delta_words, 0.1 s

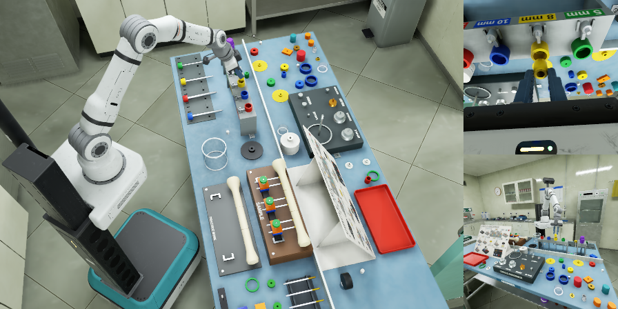R -30 1279 1293, 40 91 8, -20 0 98, 21. Base. Camera 1466, -4 82 56, 100 5 0

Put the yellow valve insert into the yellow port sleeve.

R left 1 down 11 close 21
